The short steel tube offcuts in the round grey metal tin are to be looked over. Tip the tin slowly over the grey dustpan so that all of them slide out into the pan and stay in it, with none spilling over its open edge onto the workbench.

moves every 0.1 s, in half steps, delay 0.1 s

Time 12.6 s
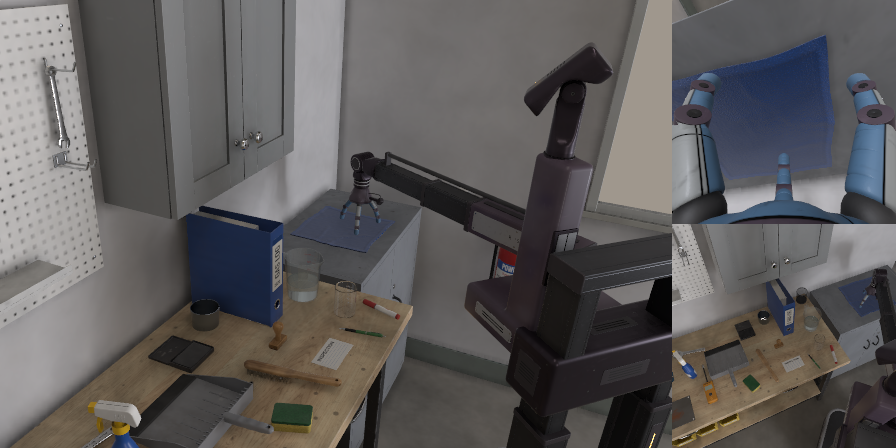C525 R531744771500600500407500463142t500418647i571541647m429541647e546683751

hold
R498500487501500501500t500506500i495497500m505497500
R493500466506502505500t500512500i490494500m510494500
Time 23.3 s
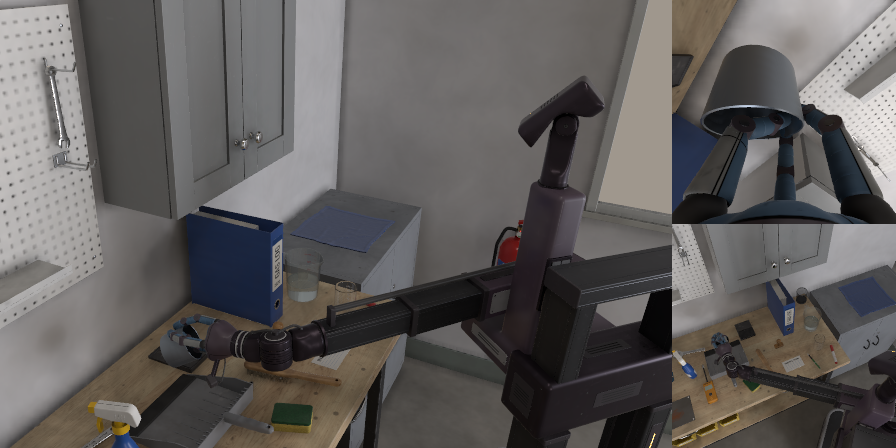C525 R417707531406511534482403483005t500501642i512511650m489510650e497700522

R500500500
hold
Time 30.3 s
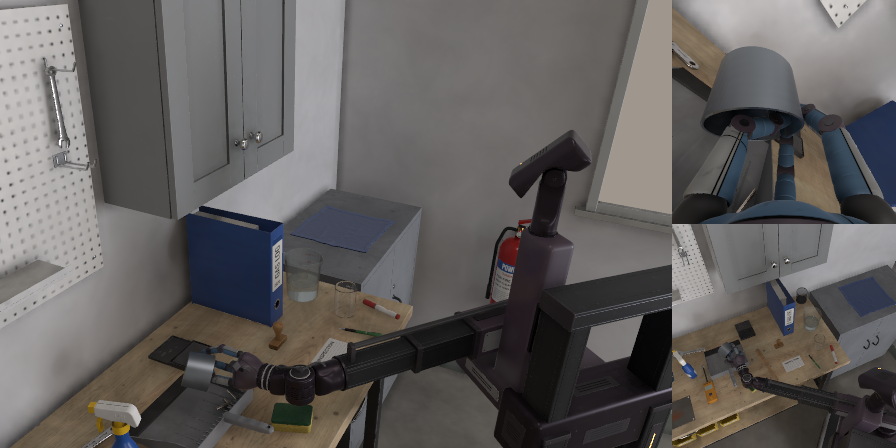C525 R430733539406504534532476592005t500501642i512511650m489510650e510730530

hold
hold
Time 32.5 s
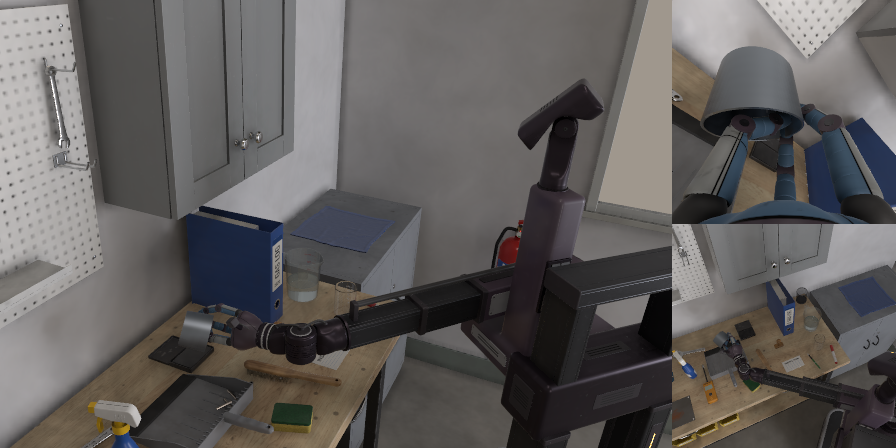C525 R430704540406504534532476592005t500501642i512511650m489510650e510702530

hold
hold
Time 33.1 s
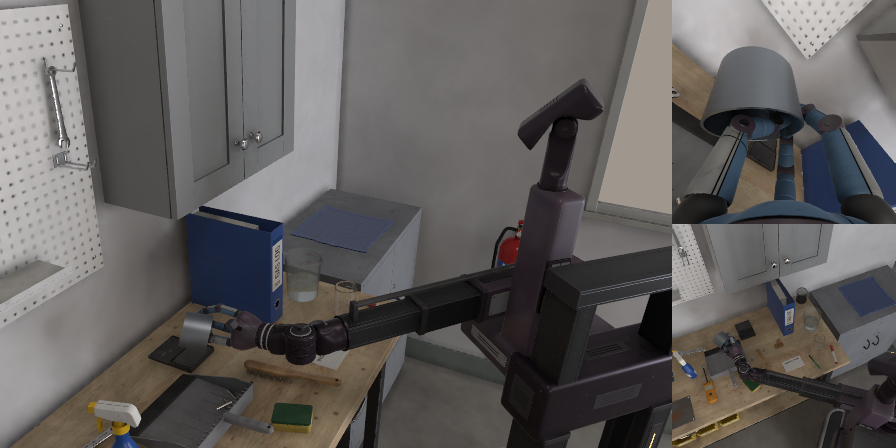C525 R430704540406504534531466589005t500501642i512511650m489510650e510702530

R495508514565498473500
R490512529569498468500
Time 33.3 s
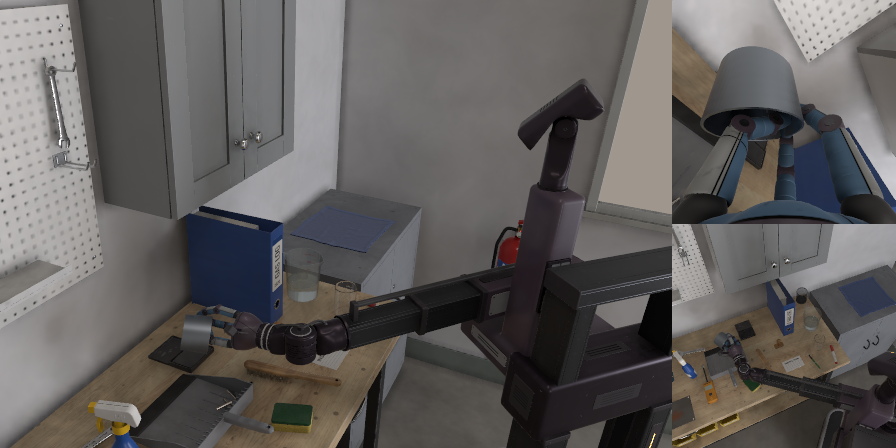C525 R429705541406506534526445579005t500501642i512511650m489510650e510702530

R482518546572498465500
R476522565572498462500
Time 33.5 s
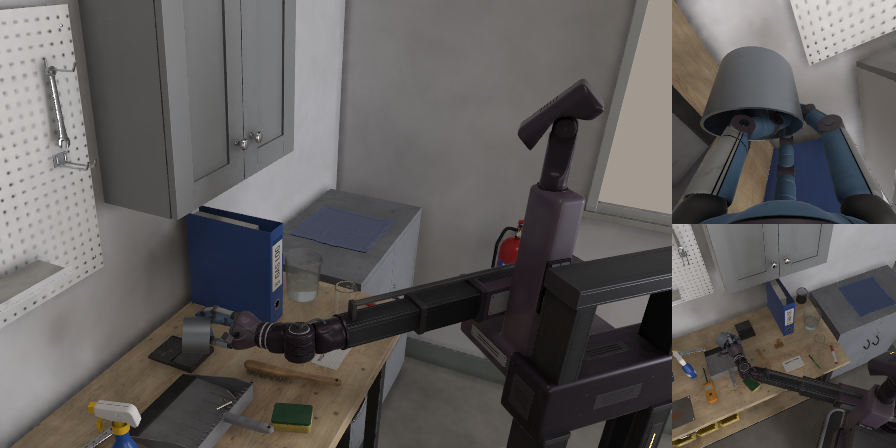C525 R428707544407508535519428567005t500501642i512511650m489510650e509702533

R470526584572498460500
R465530598569498457500
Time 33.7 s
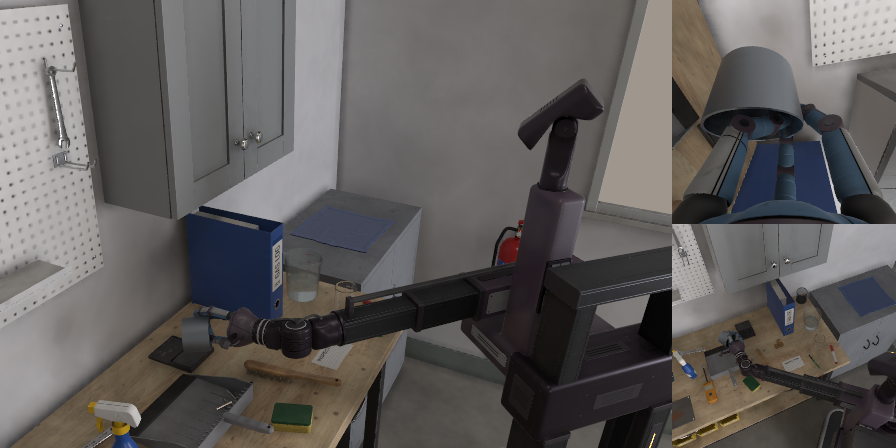C525 R426708549407510536512417555005t500501642i512511650m489510650e506702537

R460534610569498454500
R456538620566496451500
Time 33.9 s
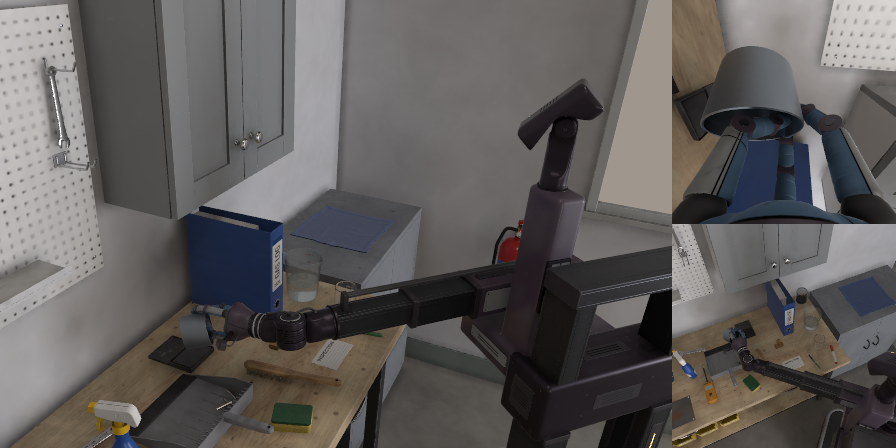C525 R423711558409515538501408538005t500501642i512511650m489510650e503702544

R452542627565494449500
R450546633562492446500
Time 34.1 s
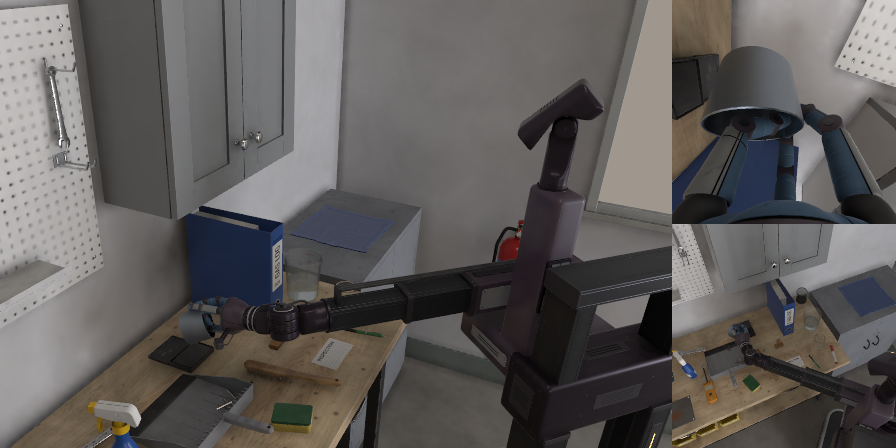C525 R419714568411520540487403521005t500501642i512511650m489510650e498702551

R451548634560490443500
R451552634557488443500
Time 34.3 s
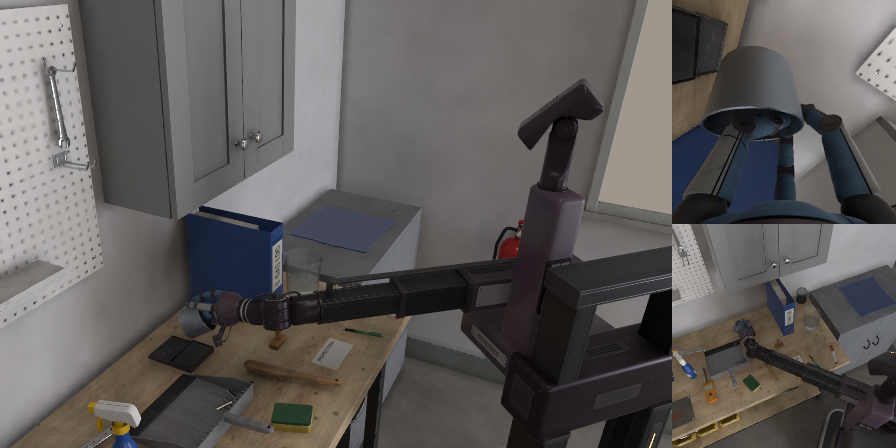C525 R415718579413527542472404504005t500501642i512511650m489510650e493702560

R453556630554484441500
R454558625551480438500
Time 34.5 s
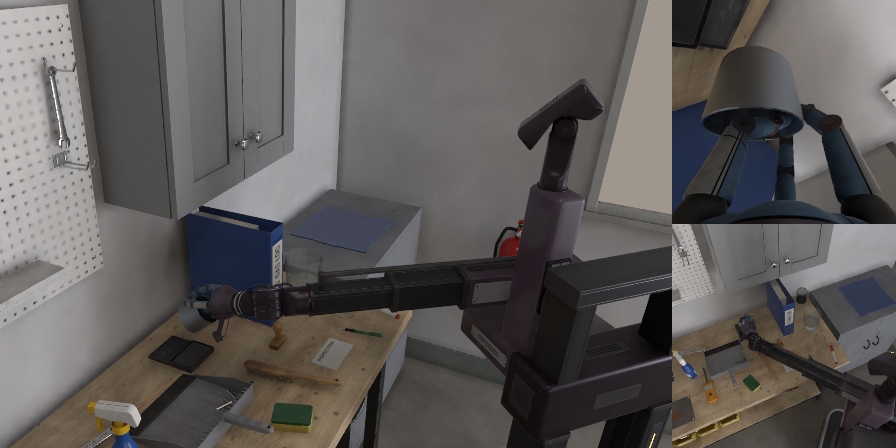C525 R412723590417534543457410488005t500501642i512511650m489510650e487702568

R455562618546476437500
R459566611542474436500
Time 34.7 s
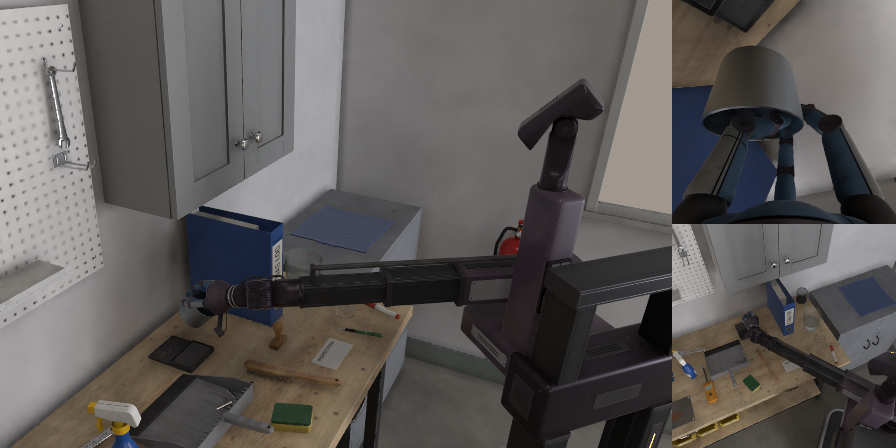C525 R408728600421542544444422474005t500501642i512511650m489510650e481702577

R460576604532472432500
R464586594518472430500
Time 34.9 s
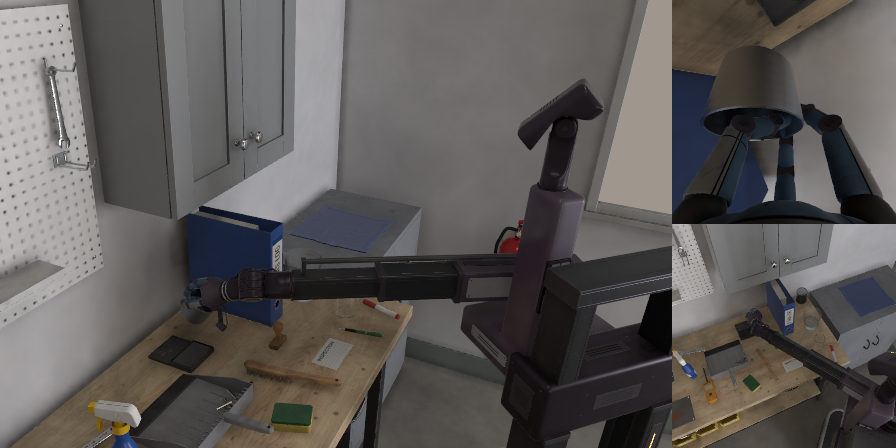C525 R404735610428555543431441459005t500501642i512511650m489510650e475702585

R471592571501478433500
R481588545484486440500
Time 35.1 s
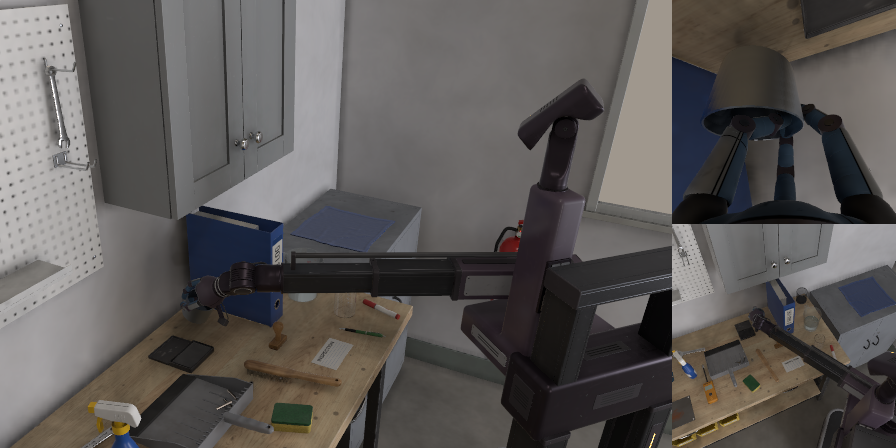C525 R402743616437568539423454455005t500501642i512511650m489510650e467702592

R490574520478494450500
R496560507477498460500
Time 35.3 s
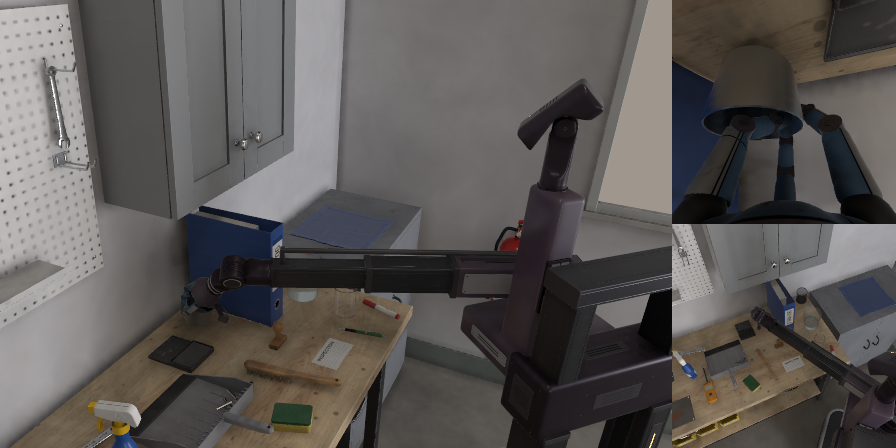C525 R401750617447578533418462456005t500501642i512511650m489510650e460702597

R497542503483500471500
R499526501488500481500
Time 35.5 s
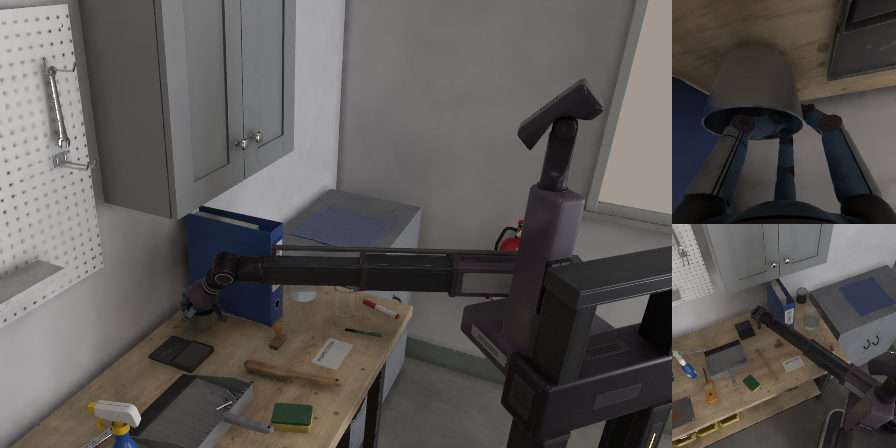C525 R401753618453584529415467458005t500501642i512511650m489510650e456702600

R500514500494500489500
hold
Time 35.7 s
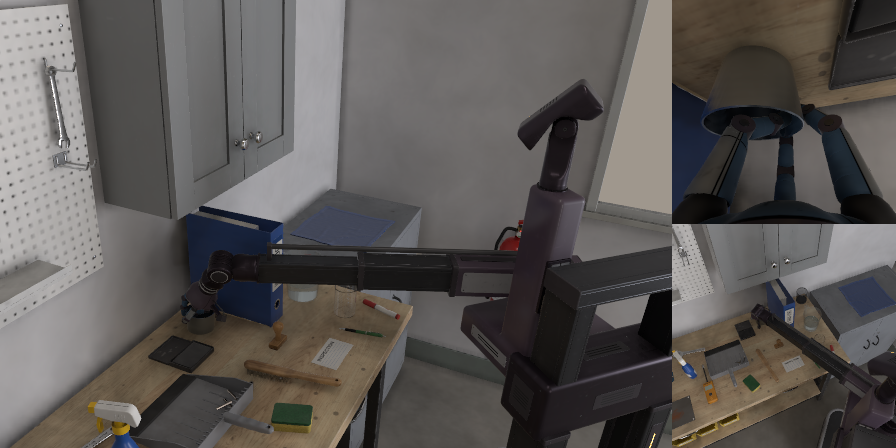C525 R401754618455585527415468459005t500501642i512511650m489510650e454702601

hold
hold
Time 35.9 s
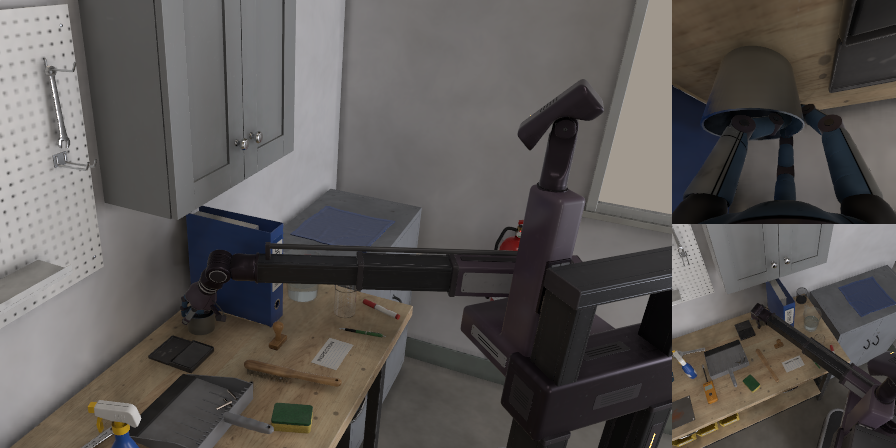C525 R401755618456586527414469459005t500501642i511511650m489510650e453702601

hold
hold
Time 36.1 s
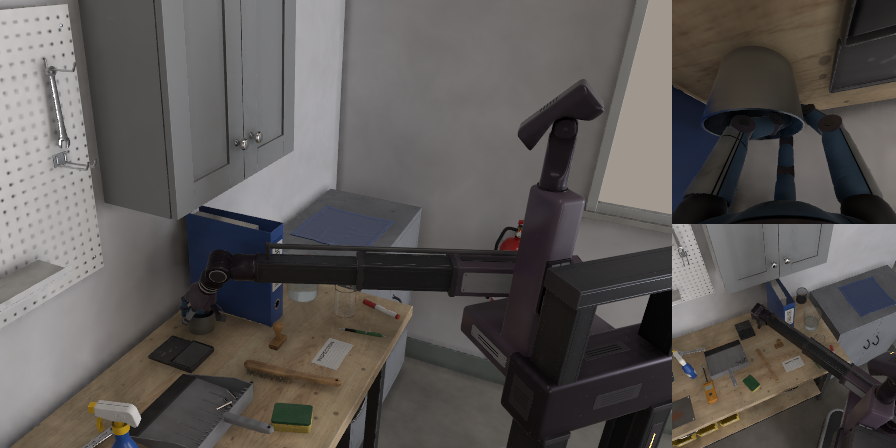C525 R401755618456586527414469459005t500501642i511511650m489510650e453702601

Rt500482504i511506500m489506500
Rt500484502i509505499m491505499
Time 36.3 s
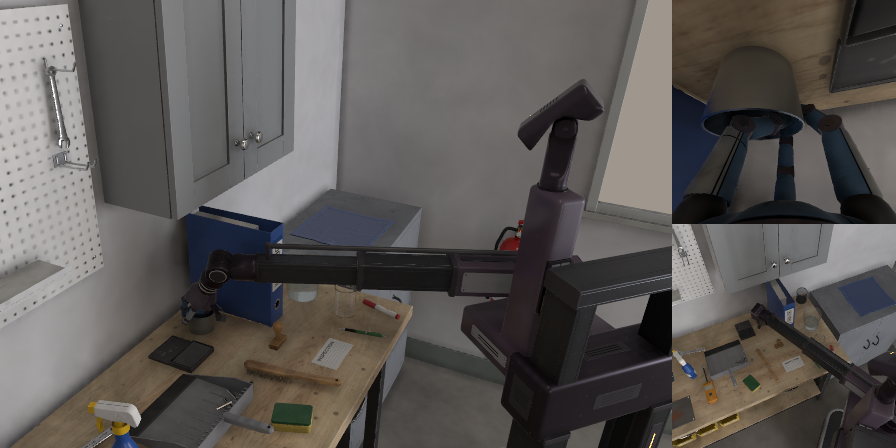C525 R401755618456586527414469459010t500495642i514512650m487511649e453702601

Rt500486501
Rt500481503i510505499m490505499
